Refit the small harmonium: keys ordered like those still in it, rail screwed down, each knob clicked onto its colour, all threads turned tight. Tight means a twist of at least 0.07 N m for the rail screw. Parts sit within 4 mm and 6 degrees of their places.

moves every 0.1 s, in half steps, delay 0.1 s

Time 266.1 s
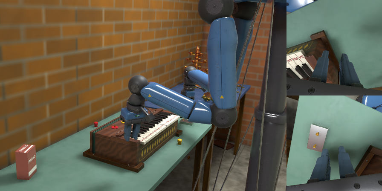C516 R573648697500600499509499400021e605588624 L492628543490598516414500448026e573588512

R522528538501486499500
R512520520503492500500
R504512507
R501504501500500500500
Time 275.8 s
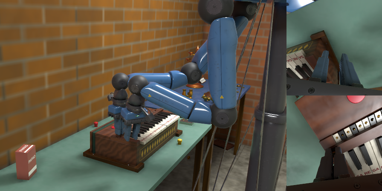C516 R479636575500600500579500561008e556570596 L492628543490598516414500448026e573588512

R501500501500608500500
R501500501500606500500
R501500501500606500500
R501500501500608500500
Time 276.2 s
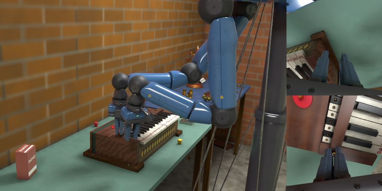C516 R479636575500600500599500483008e556570596 L492628543490598516414500448026e573588512

R501500501499608499500
R501500501499608499500
R501500501500606500500
R501500501500606500500
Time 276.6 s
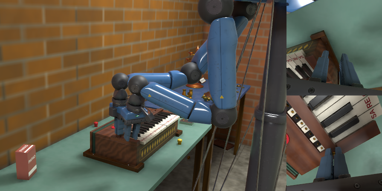C516 R479636575500600500554500416008e556569596 L492628543490598516414500448026e573588512

R501500501500608500500
R501500501500608500500
R503500500499606499500
R503500500499606499500
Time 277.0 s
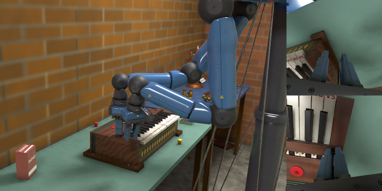C516 R479636575500600500485500401008e556570596 L492628543490598516414500448026e573588512

R503500500500608500500
R503500500500608500500
R503500500500608500500
R503500500500608500500
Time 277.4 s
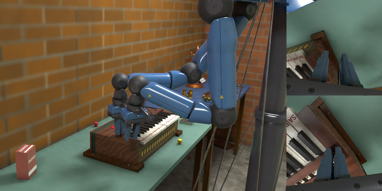C516 R479636575500600500412500453008e556570596 L492628543490598516414500448026e573588512

R501500499500606500500
R501500499500606500500
R501500499500608500500
R501500499500608500500
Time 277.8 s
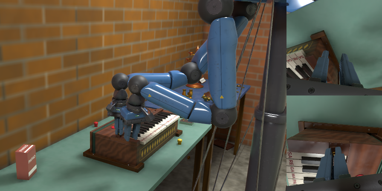C516 R479636575500600500405500533008e556569596 L492628543490598516414500448026e573588512

R500500500499602501500
R500500500499574501500
R500500500500544500500
R500500500500520500500
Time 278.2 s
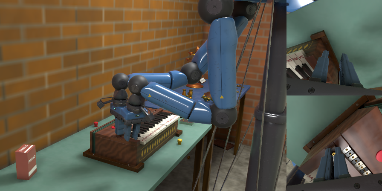C516 R479636575500600500450500587008e556570596 L492628543490598516414500448026e573588512

R500500500500506500500
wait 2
R500500500500500500510
R500500500500500500507
hold
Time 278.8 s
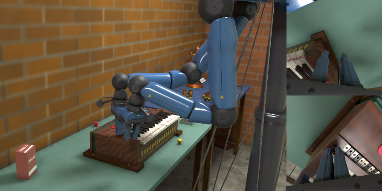C516 R479636575500600500459500591008e556569596 L492628543490598516414500448026e573588512

hold
hold
R500500500
hold
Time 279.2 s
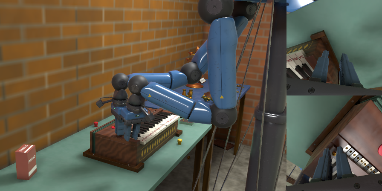C516 R479636575500600500459500591015e556569596 L492628543490598516414500448026e573588512

hold
R500486500 L500498483494498497500
R503474503 L499498463490498493500
R512470514500494500500 L499496449487498490500
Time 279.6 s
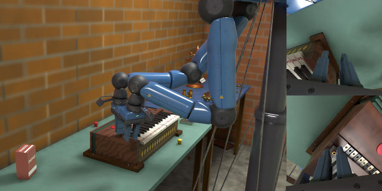C516 R479634575500600500459500591015e556570596 L492628541491599514415500448026e573588512

R520472528500488500506 L499496441483496489500
R533480552500480500500 L501496445483496489500
R548492574500472500500 L499498458486498492500
R558500587500466497500 L501498479
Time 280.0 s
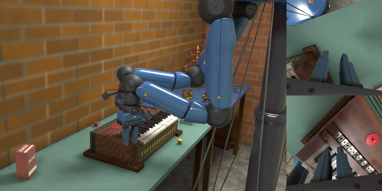C516 R485629584500600500448500586015e562574599 L492627529499600502416500446026e569589514

R562504591500464497500
R562504591500464500500
R561502590500464500500 L500500500
R558502590501464499500
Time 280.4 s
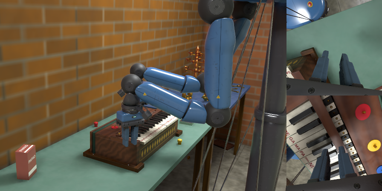C516 R499630604500600499427500568021e576582608 L492627527500600500416500446026e568589515

R558504590503464500500
R559504591503464500500
R559504591501464499500
R561504590501462499500
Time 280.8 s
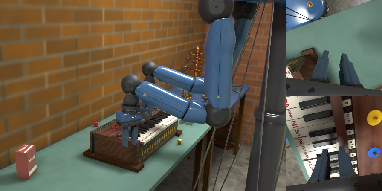C516 R512630624500600500411500545021e589587613 L492627527500600500416500446026e568589515

R561502590501462499500
R559502591500464500500
R558504593500464500500
R559504591501464499500
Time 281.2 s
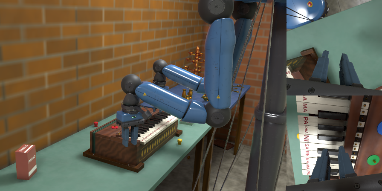C516 R526631644500600499402500518021e598588615 L492627527500600500416500446026e568589515

R559502591501464499500
R559504591501464499500
R558508593503464500500
R556516591503464500500
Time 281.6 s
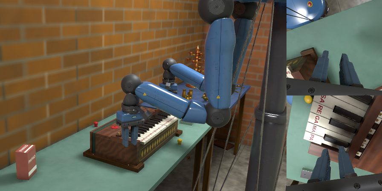C516 R539632664500600499400500490021e602589617 L492627527500600500416500446026e568589515

R556526588501466499500
R554536585501466499500
R554542585501466499500
R554544585501468499500
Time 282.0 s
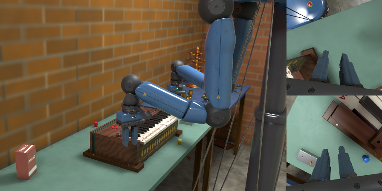C516 R552638683500600499407499464021e602588621 L492627527500600500416500446026e568589515

R552546584501468499500
R551546583503468500500
R549546578503468500500
R541540564501474499500
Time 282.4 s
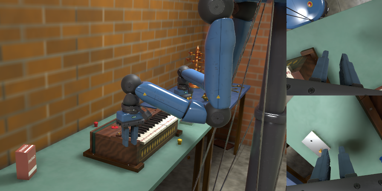C516 R563647699500600499416500445021e601587629 L492627527500600500416500446026e568589515

R529534548500482500500
R515524525501490501500
R504514510
R500506503501500499500
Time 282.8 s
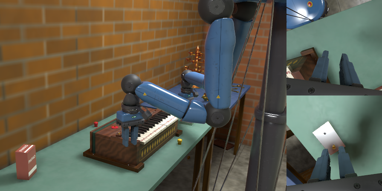C516 R570656710499600499426499433021e600585637 L492627527500600500416500446026e568589515

hold
hold
hold
hold
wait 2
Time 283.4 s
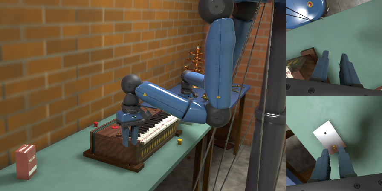C516 R570656710500600500426500433021e600585637 L492627527500600500416500446026e568589515

L499500501
hold
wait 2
R500514500
R500526500
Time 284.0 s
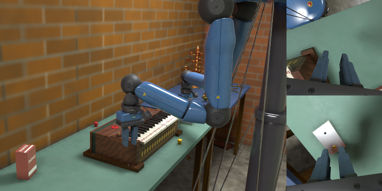C516 R570656710500600500426500433021e600585637 L492627527500600500416500446026e568589515

R499530501
R499528501
R499520501
R499512501
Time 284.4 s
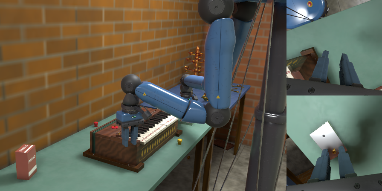C516 R570662710500600500426500433021e599584639 L492627527500600500416500446026e568589515

R500506500
hold
hold
R501498499500500500479
hold
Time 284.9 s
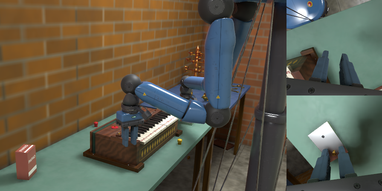C516 R569664710500600500426500433021e599584639 L492627527500600500416500446026e568589515

R500500500
hold
hold
hold
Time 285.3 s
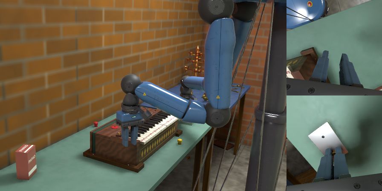C516 R569664710500600500426500433008e599584639 L492627527500600500416500446026e568589515

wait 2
R500490500
R500480500
R500470500
R499462499
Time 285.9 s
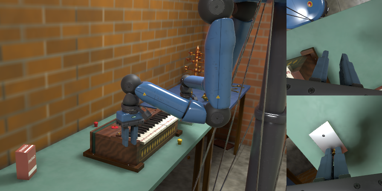C516 R569662710500600500426500433008e599584638 L492627527500600500416500446026e568589515

R494458492500496500500
R486458483500494500500
R471456469500488500500
R457454455500482500500
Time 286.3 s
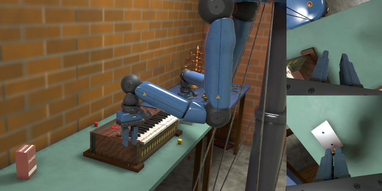C516 R568653708500600500427500431008e600585635 L492627527500600500416500446026e568589515

R447452443499480499500
R440452439497478500500
R437452436499476501500
R438452434500476500500
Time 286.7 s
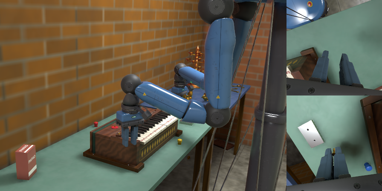C516 R558644699501600500437501423008e599587629 L492627527500600500416500446026e568589515

R440452436499476499500
R440452436497476500500
R438458437499476501500
R441468440499476501500
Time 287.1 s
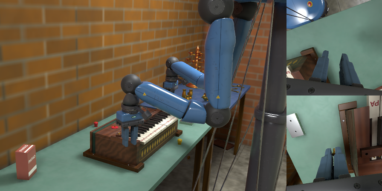C516 R542631682501600500454500411008e596587625 L492627527500600500416500446026e568589515

R454484453499482501500
R467498468500488500500
R483506483500492500500
R494508494500490500500
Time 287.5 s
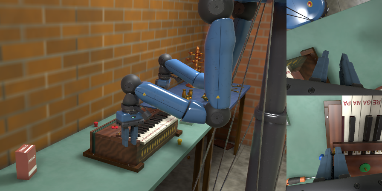C516 R532627672501600500467500405008e593587624 L492627527500600500416500446026e568589515

R500506500499460501500
R500500500499424501500
R500500500500406500500
R500500500501404499500
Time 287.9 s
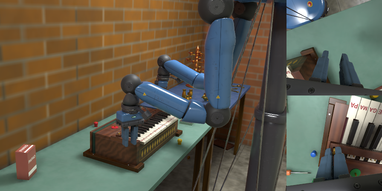C516 R531629671500600500499500400008e593587624 L492627527500600500416500446026e568589515

R500498500500404500500
R500498500500404500500
R500500500500404500500
R500500500500404500500
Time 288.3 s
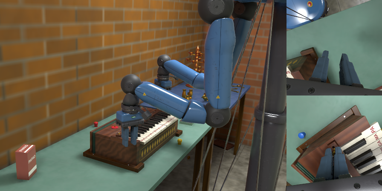C516 R531629671500600500567500426008e593587624 L492627527500600500416500446026e568589515

R500500500500404500500
R500500500500404500500
R500500500500404500500
R500498500500404500500
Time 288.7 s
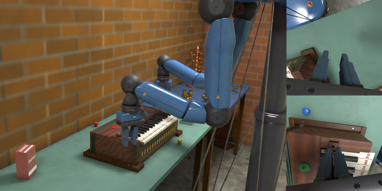C516 R531629671500600500600500491008e593587624 L492627527500600500416500446026e568589515

R500498500500404500500
R500500500500410500500
R500500500500444500500
hold
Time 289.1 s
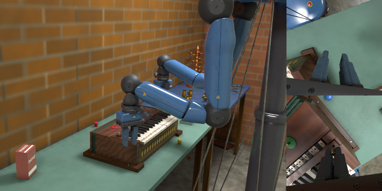C516 R531629671500600500581500559008e593587624 L492627527500600500416500446026e568589515

hold
hold
R500506500
R499512501503500500500
